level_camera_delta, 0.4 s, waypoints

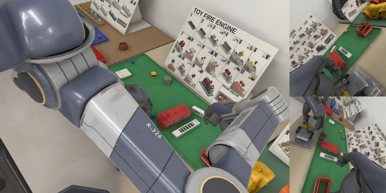R 211 589 485, -1 100 0, -27 0 96, 76, tips 15 2 124, 24 91 125, 6 94 125, -10 40 66, -21 39 60. L -18 644 598, 3 100 6, -94 5 -34, 25, tips 15 -27 124, 24 -67 125, 6 -67 125, -10 -40 66, -22 -39 59. Base. Camera 748, 1 68 73, 100 -1 0

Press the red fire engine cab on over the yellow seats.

R517580503500465499497t500501500i500499500m500496500r500500500l501500499 L464469608498528502499t500500500i500501500m500500500r500500500l500500500
